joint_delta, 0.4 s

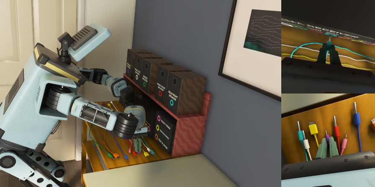R joints 106 45 -94 107 -113 99 -25, 481 -286 775, 0 -36 -93, -100 2 -1, 9. L joints 111 9 -91 85 60 -82 79, 575 -20 820, 37 0 -93, 0 -100 0, 11. Torso joints 362. Base. Camera -69 -1401 1537, 41 85 -33, 91 -40 9

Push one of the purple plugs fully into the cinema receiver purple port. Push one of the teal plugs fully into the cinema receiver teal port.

R498500499498498497498491 L499487507445504516460494 B500500500
